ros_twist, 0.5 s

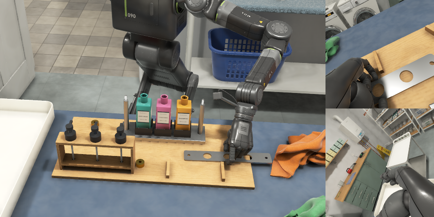R 497 -186 537, 83 53 -18, 50 -85 -17, 96, tips 15 -12 123, 21 106 124, 4 106 125, -13 107 122, -28 104 102. L 490 507 12, 10 -24 -97, -93 -37 0, 26, tips 16 -19 107, 16 -74 108, 6 -45 63, -10 -41 56, -22 -41 51. Base. Camera 1506 694 933, -75 -31 -59, -40 92 3

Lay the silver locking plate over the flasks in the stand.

right_twist: {linear: {x: 0.001, y: 0.001, z: 0.000}, angular: {x: 0.00, y: 0.00, z: 0.00}}
right_gripper: {position: 0.096}
right_thumb: {thumb_x: 0.000, thumb_y: 0.000, thumb_z: 0.000}
right_index: {index_x: 0.000, index_y: 0.000, index_z: 0.000}
right_middle: {middle_x: 0.000, middle_y: 0.000, middle_z: 0.000}
right_ring: {ring_x: 0.000, ring_y: 0.000, ring_z: 0.000}
right_little: {little_x: 0.000, little_y: 0.000, little_z: 0.000}
left_twist: {linear: {x: 0.000, y: -0.001, z: 0.037}, angular: {x: 0.00, y: -0.01, z: 0.00}}
left_gripper: {position: 0.010}
left_thumb: {thumb_x: 0.000, thumb_y: 0.000, thumb_z: 0.000}
left_index: {index_x: 0.000, index_y: 0.000, index_z: 0.000}
left_middle: {middle_x: 0.000, middle_y: 0.000, middle_z: 0.000}
left_ring: {ring_x: 0.000, ring_y: -0.003, ring_z: -0.001}
left_little: {little_x: 0.000, little_y: 0.000, little_z: 0.000}
cmd_vel: {linear: {x: 0.000, y: 0.000}, angular: {z: 0.000}}
